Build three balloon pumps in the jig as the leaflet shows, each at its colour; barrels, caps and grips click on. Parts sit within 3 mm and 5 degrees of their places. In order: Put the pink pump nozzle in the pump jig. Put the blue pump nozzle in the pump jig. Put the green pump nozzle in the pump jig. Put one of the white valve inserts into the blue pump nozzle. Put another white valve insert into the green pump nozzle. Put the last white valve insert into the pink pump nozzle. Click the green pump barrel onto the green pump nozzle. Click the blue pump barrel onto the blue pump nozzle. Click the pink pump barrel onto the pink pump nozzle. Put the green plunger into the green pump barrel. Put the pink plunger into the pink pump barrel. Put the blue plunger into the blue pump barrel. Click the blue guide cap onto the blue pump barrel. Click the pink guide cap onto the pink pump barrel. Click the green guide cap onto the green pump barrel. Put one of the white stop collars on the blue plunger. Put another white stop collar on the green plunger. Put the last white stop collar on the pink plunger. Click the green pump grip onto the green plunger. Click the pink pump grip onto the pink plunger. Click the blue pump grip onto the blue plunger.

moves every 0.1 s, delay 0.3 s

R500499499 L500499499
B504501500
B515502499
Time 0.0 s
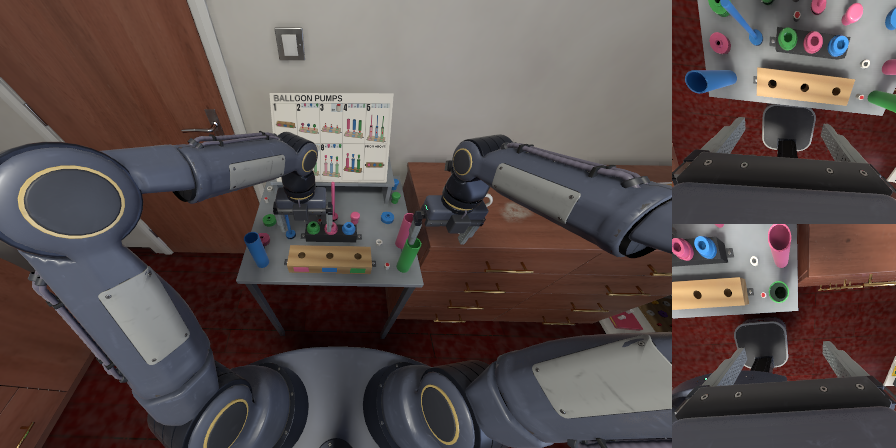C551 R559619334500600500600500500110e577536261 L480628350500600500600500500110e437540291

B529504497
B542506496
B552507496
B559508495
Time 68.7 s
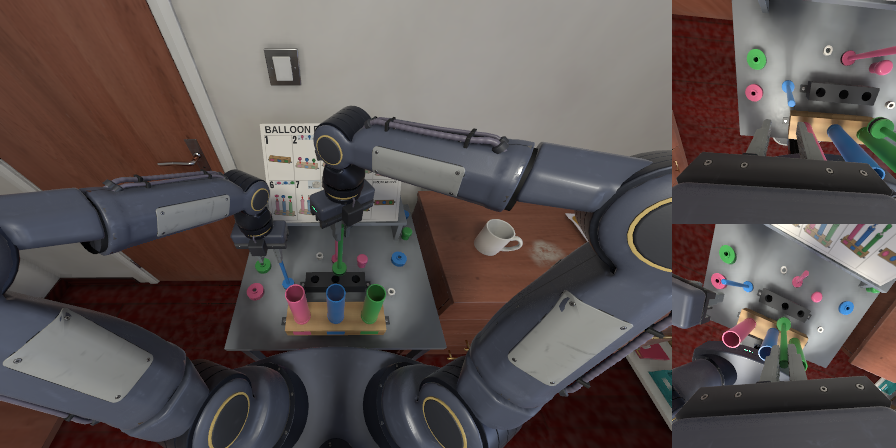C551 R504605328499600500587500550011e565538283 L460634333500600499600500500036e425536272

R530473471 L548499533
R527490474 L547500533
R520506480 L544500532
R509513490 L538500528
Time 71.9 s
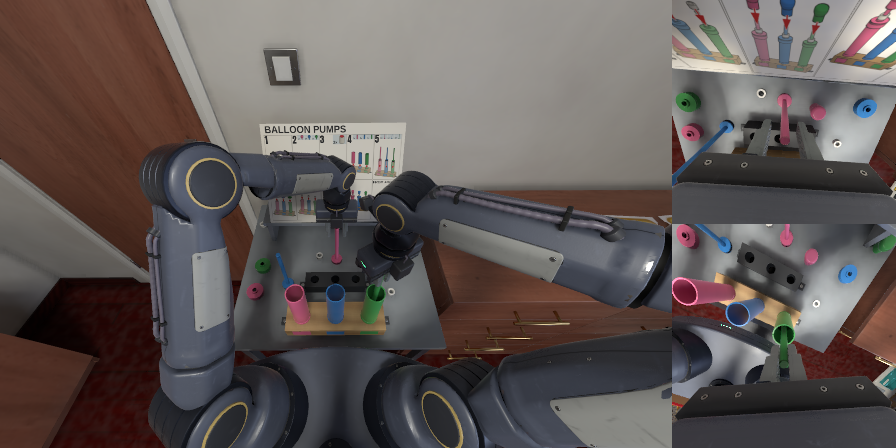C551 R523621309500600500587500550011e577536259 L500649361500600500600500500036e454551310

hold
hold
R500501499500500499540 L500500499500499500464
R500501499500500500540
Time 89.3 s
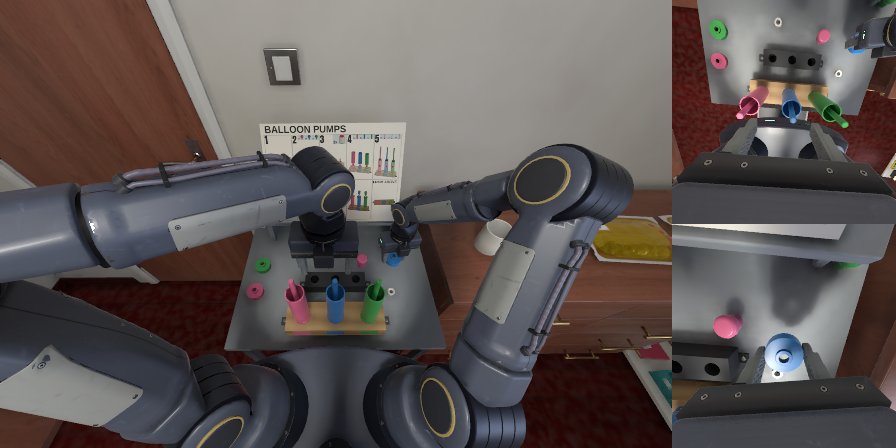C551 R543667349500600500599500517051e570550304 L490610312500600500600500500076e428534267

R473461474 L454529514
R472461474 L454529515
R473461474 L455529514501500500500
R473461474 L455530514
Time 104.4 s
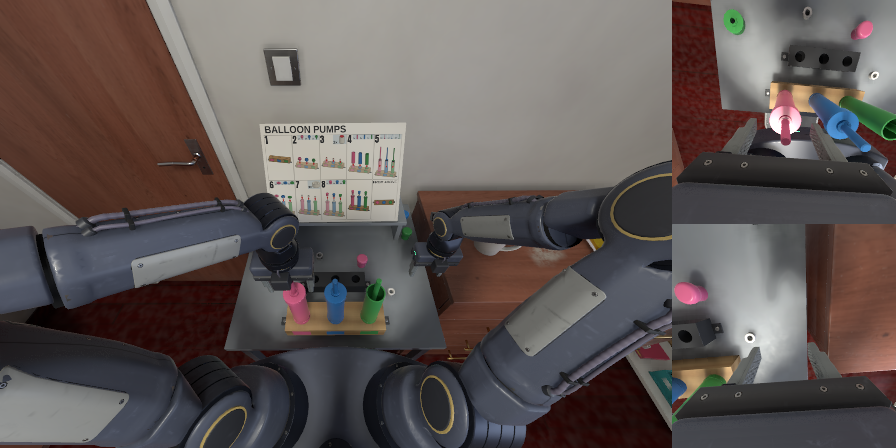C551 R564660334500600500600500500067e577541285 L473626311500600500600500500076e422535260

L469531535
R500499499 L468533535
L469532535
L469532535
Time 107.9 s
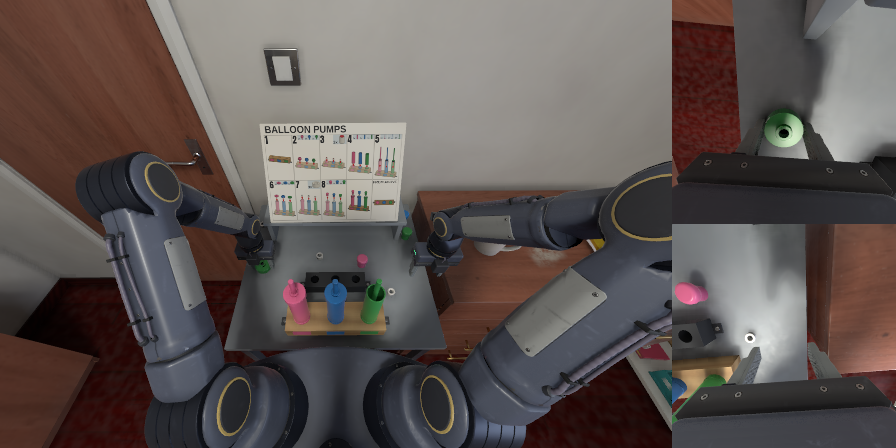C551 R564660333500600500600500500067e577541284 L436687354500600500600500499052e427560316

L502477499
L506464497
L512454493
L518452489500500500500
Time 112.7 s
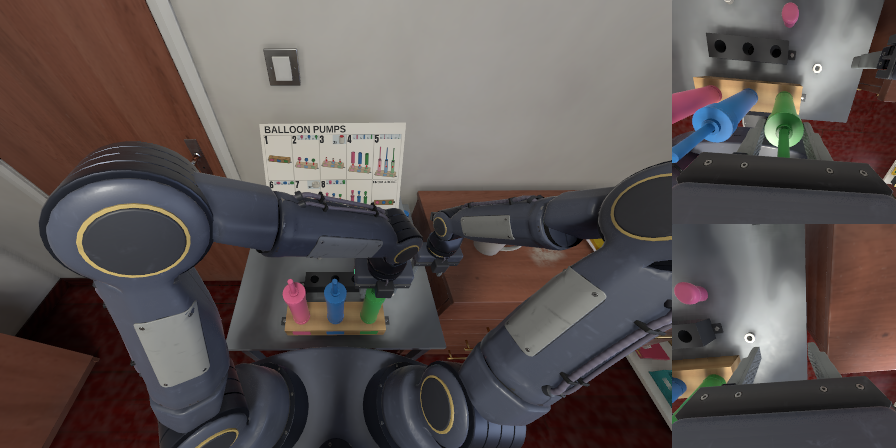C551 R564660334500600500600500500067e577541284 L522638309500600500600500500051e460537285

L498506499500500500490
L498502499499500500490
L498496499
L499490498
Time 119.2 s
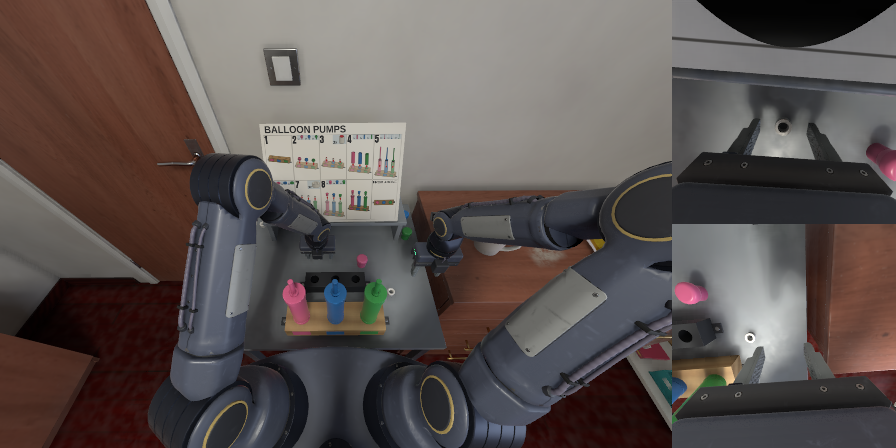C551 R564660333500600500600500500049e577541284 L485686364500598518600500500060e461562320

hold
hold
hold
hold
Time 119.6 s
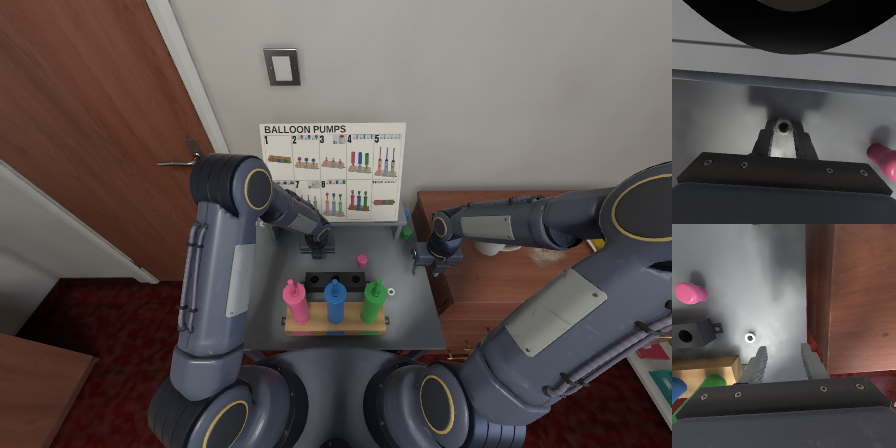C551 R564660333500600500600500500048e577541284 L485686364500598517600500500027e461562320

hold
R498501499 L500496500
R495505498 L500489500
R488511497 L500477499e488488491
R480518496 L499463499e483481485
R473524495 L499454497e482477479
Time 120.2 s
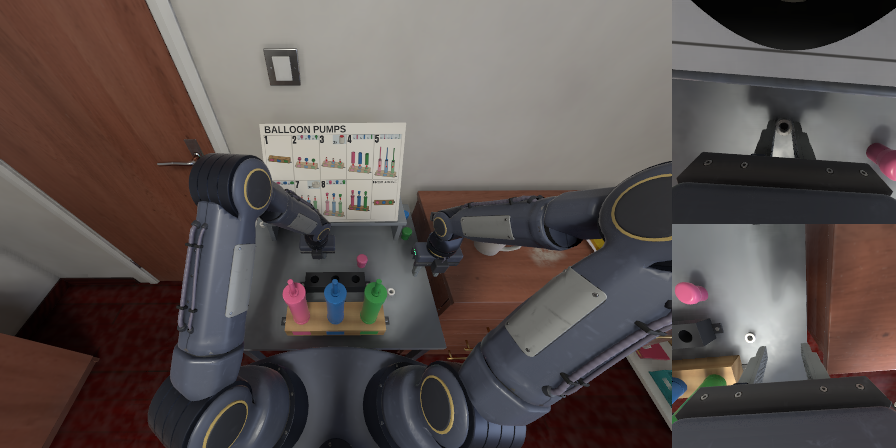C551 R564660333500600500600500500048e577541284 L485686364500598517600500500023e460562319

R468529494 L501452494e483476476
R469528494 L503457485
R472525494 L506459474
R481518495 L508463465
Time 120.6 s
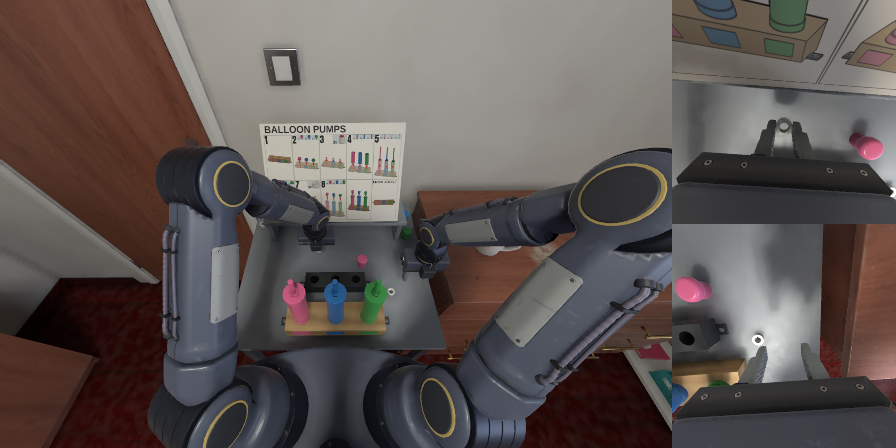C551 R556667332500600500600500500048e573544292 L485672364500598518600500500023e454554313

R489513497 L510462461
R495508499 L510461460
L510460459
L510460459
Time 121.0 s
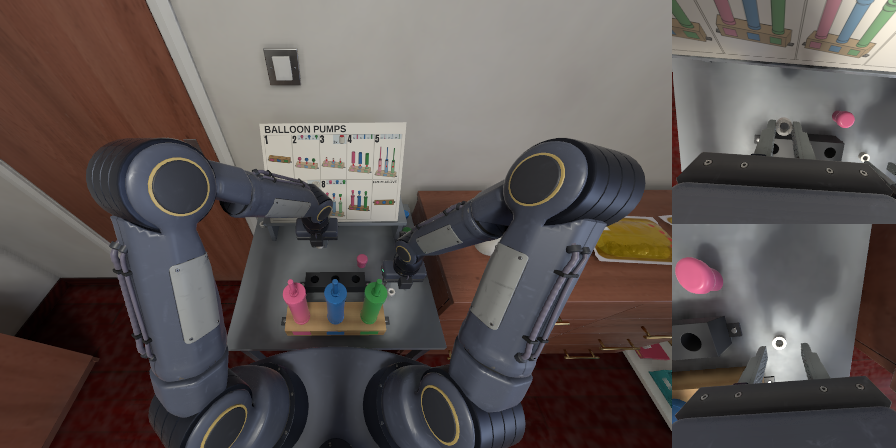C551 R545678330501600500600499500048e564548304 L487655355500598518600500500023e450544300

R500499499 L511460459
L511461459500499500500
L510461460
L510462460
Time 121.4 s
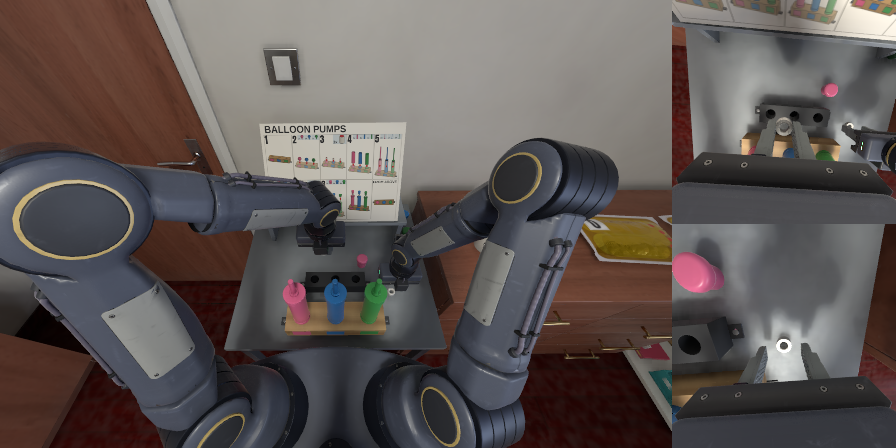C551 R544680330500600500600500500048e562549306 L492636336500598518600500500023e442535280

L510462461
L509469465
L507479471
L505494481
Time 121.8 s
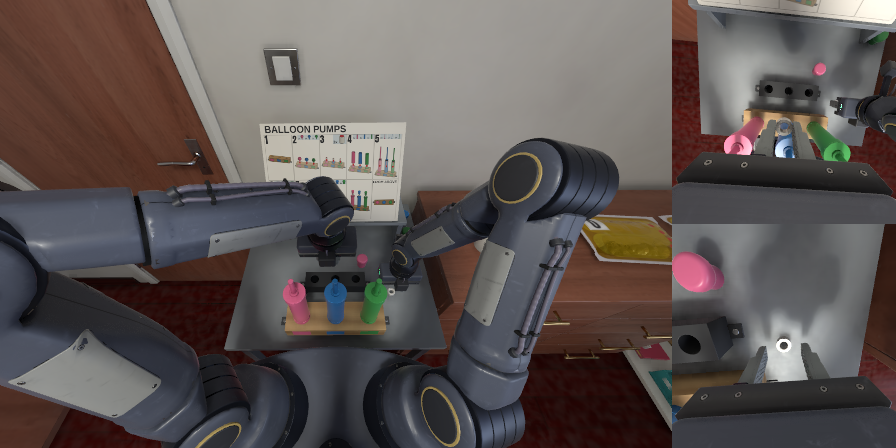C551 R544680330500600500600500500048e562549306 L496620320500598518600500500023e434533268

L503506491
L501510497
L500506499
hold
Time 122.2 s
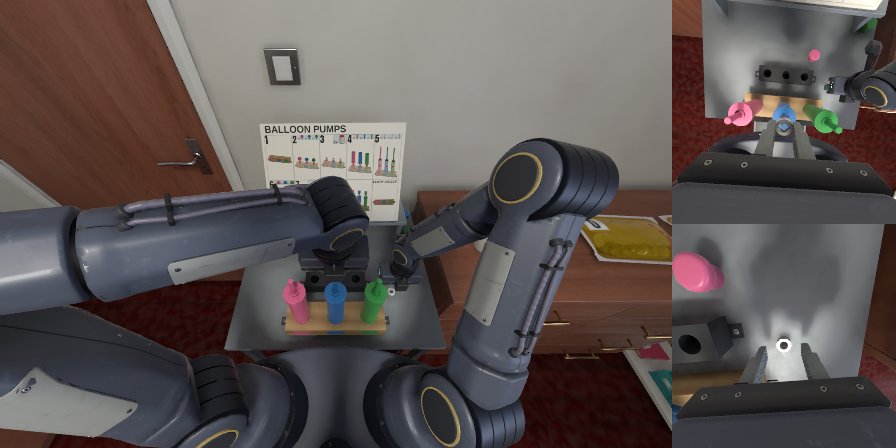C551 R544680331500600500600500500048e562549306 L498613310500598518600500500023e431533265

hold
hold
hold
hold
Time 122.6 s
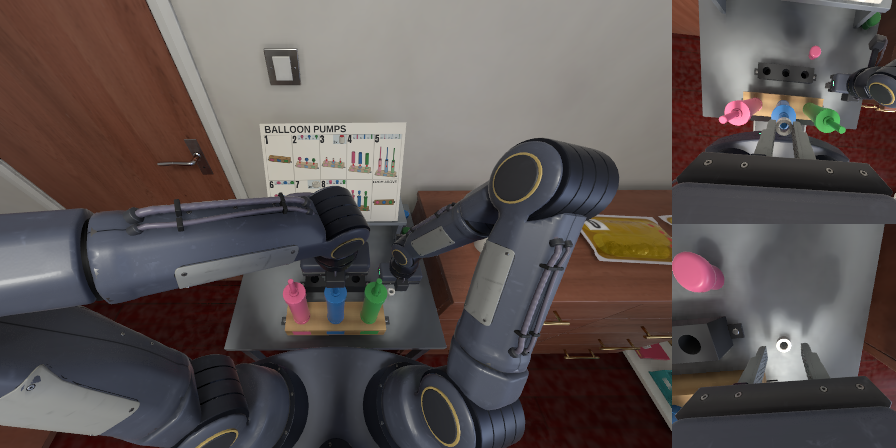C551 R544680331500600500600500500048e562549306 L499616309500598518600500500023e432533266

hold
R500506500 L500504497
R500513500500500501500 L500508496
R500516499 L500513497
R500514499 L500517498
R499508499 L500524498
L500527498
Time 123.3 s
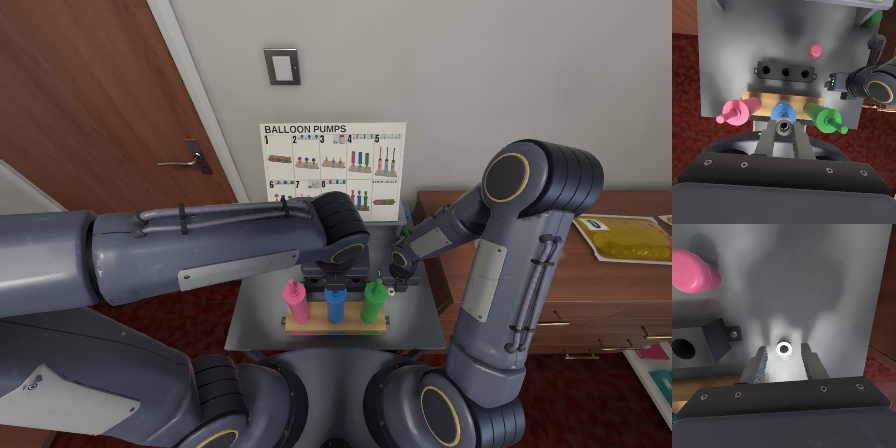C551 R544684331500600500600500500048e561551309 L499618309500598518600500500023e433533266

L500524498
L500515499
L499508499
hold
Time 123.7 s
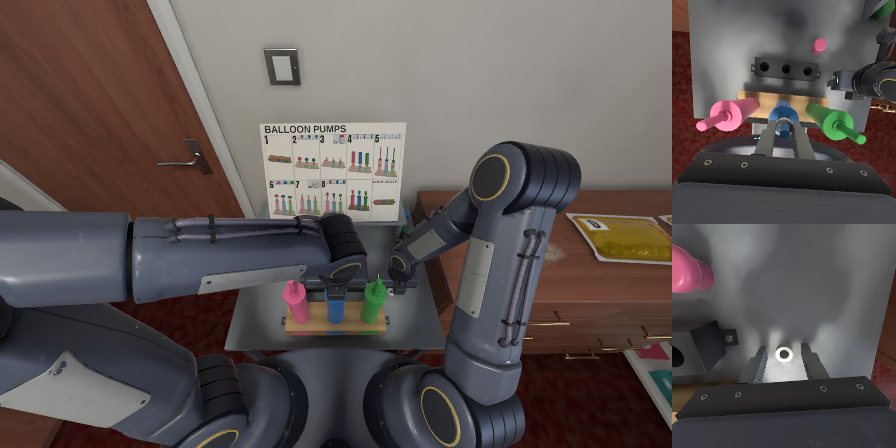C551 R544687331500600500600500500048e559554312 L499629308500598518600500500023e437533269

hold
hold
hold
hold
R499499500
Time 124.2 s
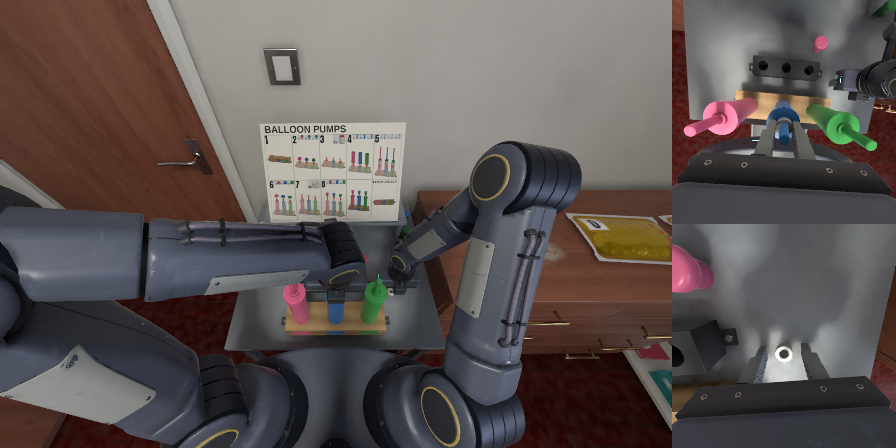C551 R544687331500600500600500500048e559554312 L499631308500598518600500501023e438533270

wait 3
R500500499500500500460 L500500499500500500525
R500500499500500500460
R500499500500500500460
hold
R500499499500500500466
hold
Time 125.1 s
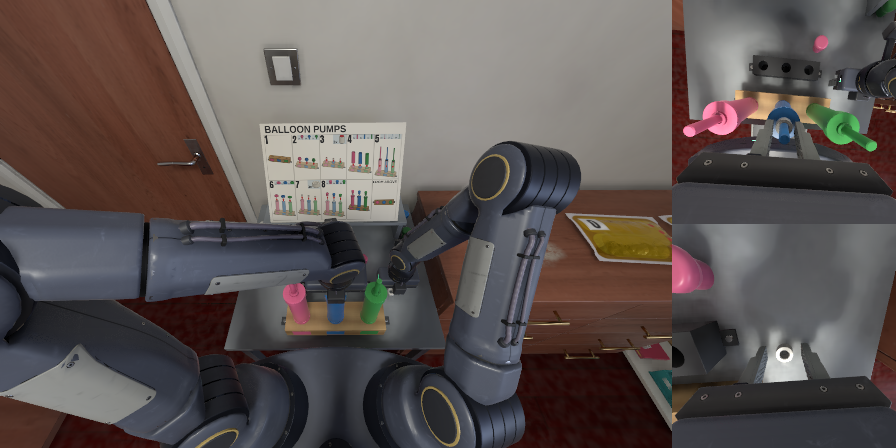C551 R544687331500600500600500500034e559554312 L499631308500598518600500501044e438533270

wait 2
R499496499 L499496499
R499490499 L499489499
R500478499 L500477499
R500465499 L500463499
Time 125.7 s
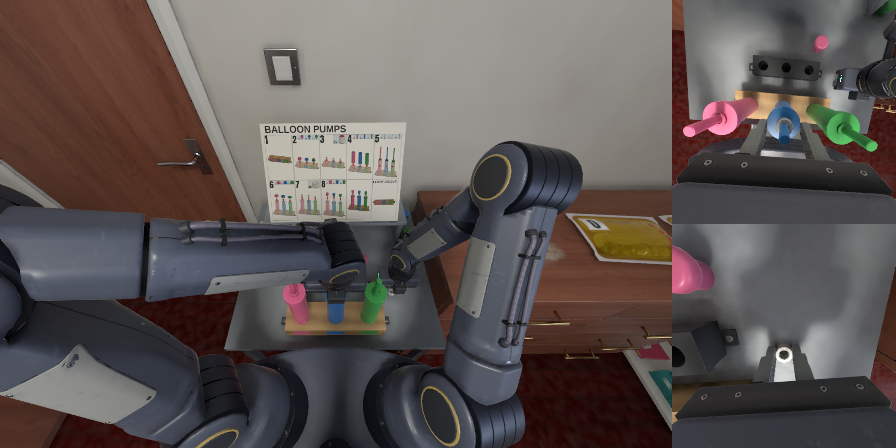C551 R544687331500600500600500500022e560554312 L499631308500598518600500501048e438533270

R500453499 L495457502500502500500
R499448499 L486462507500505500500
R499446500 L476480515500508501500
R500444500 L466503522500510501500
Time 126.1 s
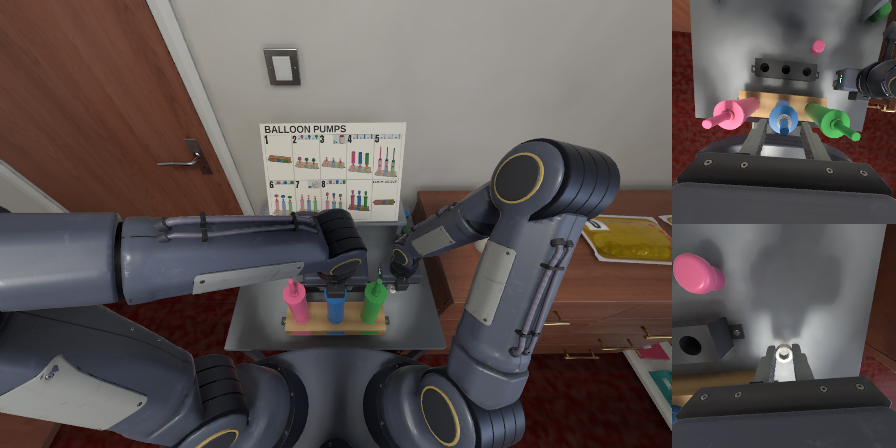C551 R544678331499600500600501500022e564548304 L499622308500598518600500500048e434533267

R500444500 L461520526500512500500
R499445499 L459525526500513500500
R496445496 L459526526501513500500
R491447491 L458526526501513500500
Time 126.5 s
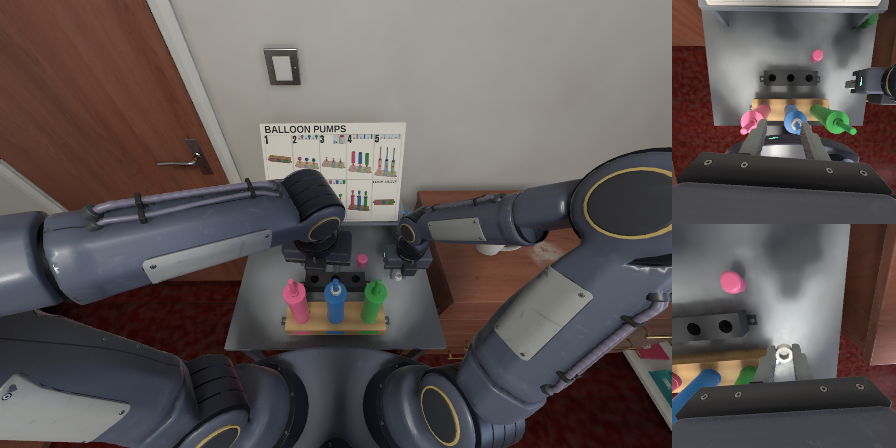C551 R544656331499600500600501500022e571539285 L490614315502598517599500490048e426534263

R484453483 L459526526500514500500
R476461475 L459526526500514501500
R470465469 L459526527501513501500
R468468466499500499500 L458526527501513501500
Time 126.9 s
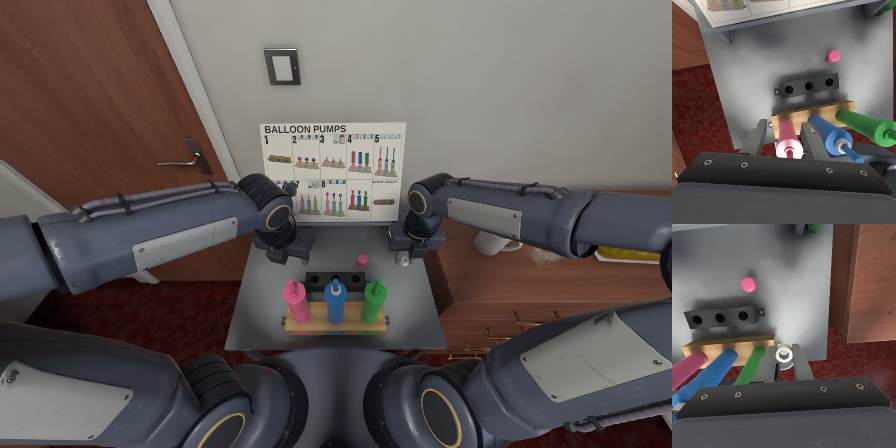C551 R542633329499600500600501500022e574536269 L473625326506598517596499471048e423535262

R469474468 L459526527501513500500
R473482472 L458527527501514500500
R480494480 L459526528501514500500
R490506489 L461525528500514501500
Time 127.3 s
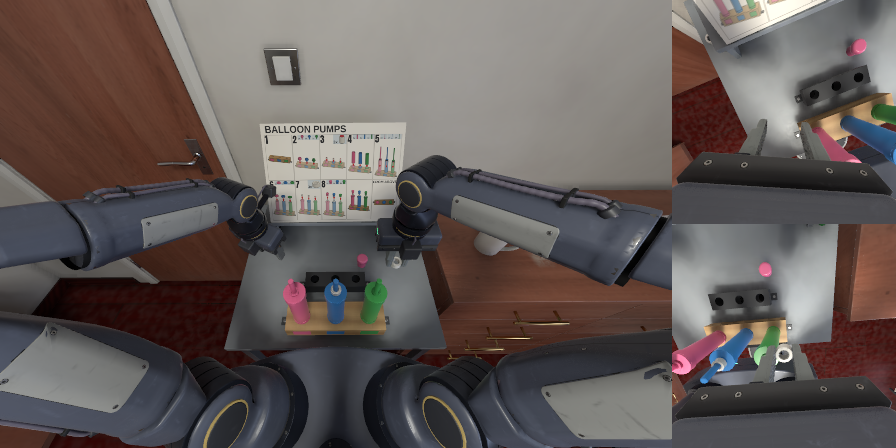C551 R531618318500600500600500500022e577536259 L456636338508598515589500453048e425535269

R496510496 L465526531500514501500
R499506498 L469528535501514500500
L476529540501514500500
L484527543501514501500
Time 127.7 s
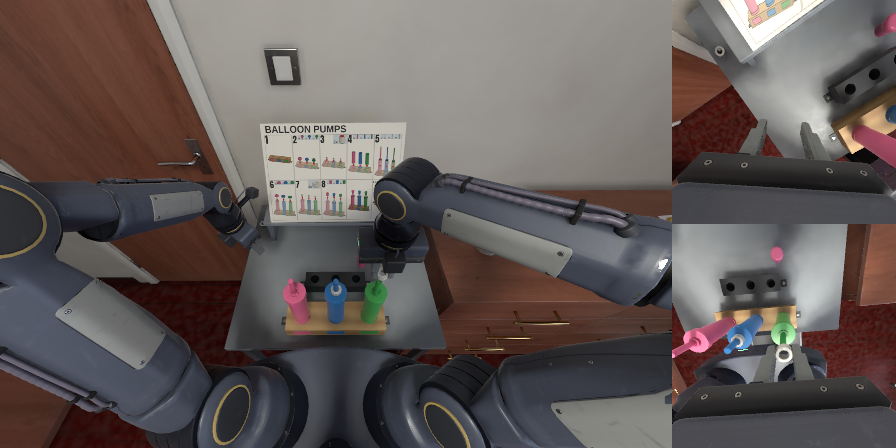C551 R523615309500600500600500500022e577536258 L437649351512599513576500435048e423541287

L492526546501514501500
L497526548500514500500
L500526549500514500500
L501526550501513500500
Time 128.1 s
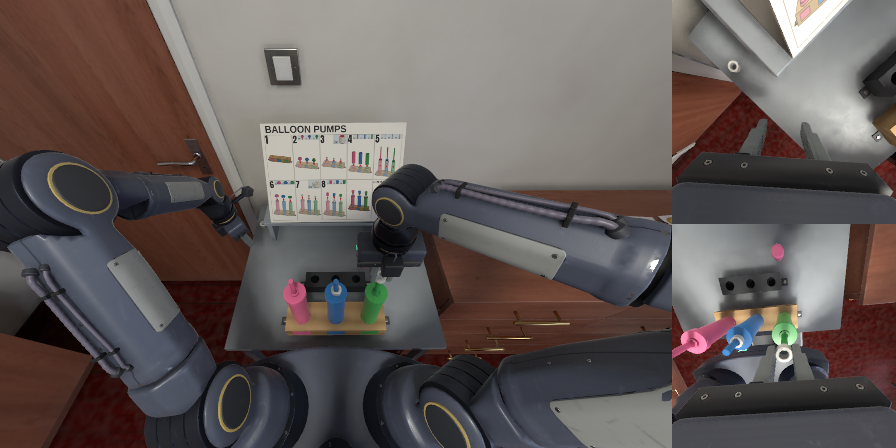C551 R522616309500600500600500500022e577536258 L428659366514598511563500422048e420550301

L502524546501512500500
L501521540501511500500
L502517531501509500500
L501513519501505501500
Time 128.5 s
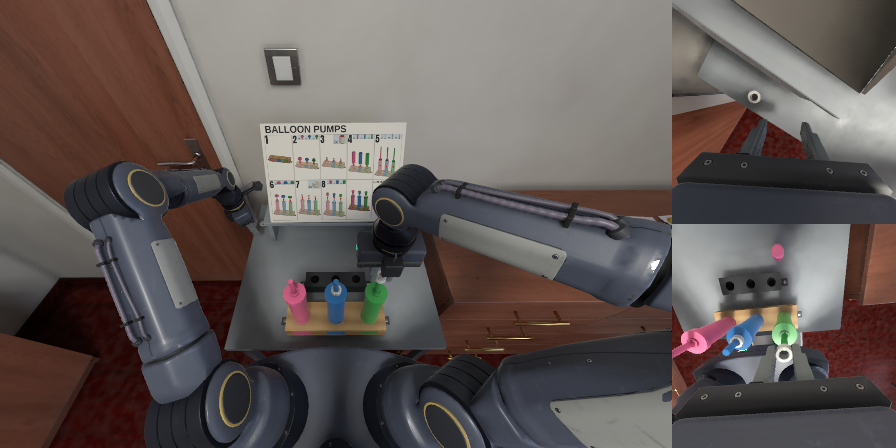C551 R522616309500600500600500500022e577536257 L427671387516598507546499411048e419568318

L501507508501502501500
hold
hold
hold
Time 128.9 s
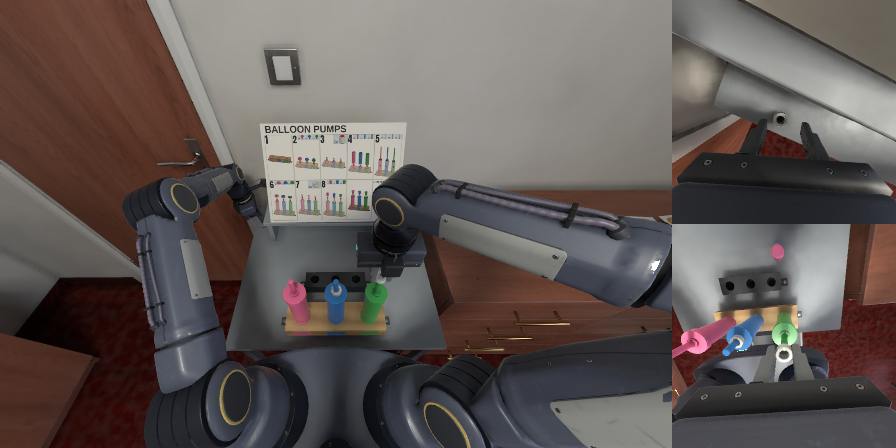C551 R522616309500600500600500500022e577536257 L427679400517598505534499406048e420583328

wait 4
R501500499 L501499500
hold
hold
hold
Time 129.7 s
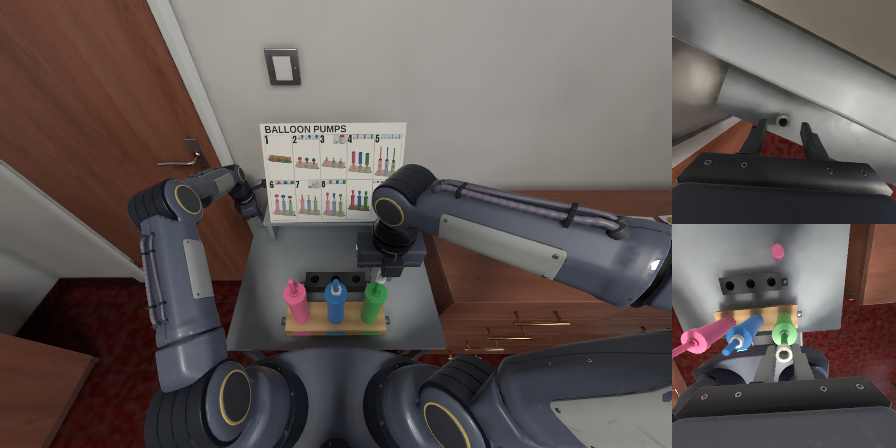C551 R522616309500600499600500500022e577536257 L427680401516598506534500406048e420584328

R501504498 L500505500
R501509497 L501512500
R501514498 L501515500
R501517499 L500513499
R501523499 L500508498
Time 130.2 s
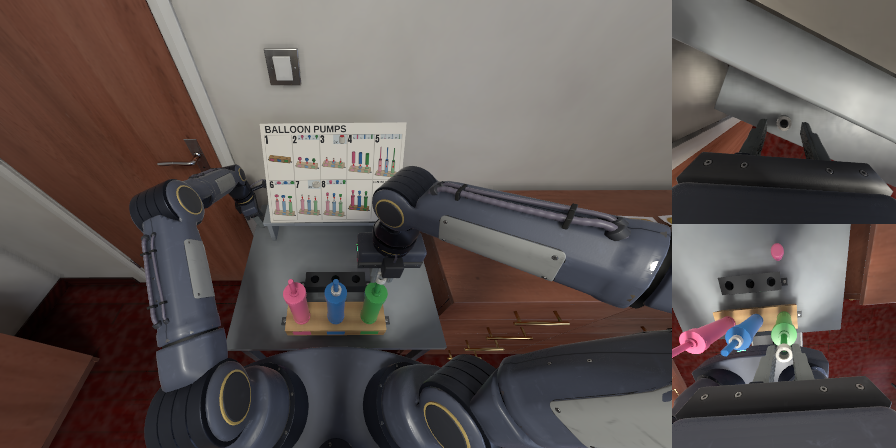C551 R523617309500600500600500500022e577536257 L427681401516598506534500406048e421585329

R501528499
R500523499
R500516498
R500507499
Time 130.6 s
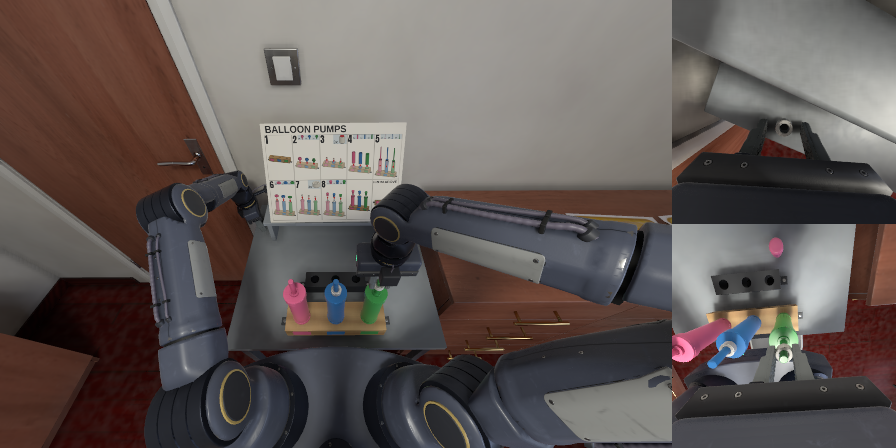C551 R523628309500600499600500500022e575535261 L428686401516598506534500406048e421588330

hold
hold
R501501499500500500540 L500499500500500500460
L500499500500500500460
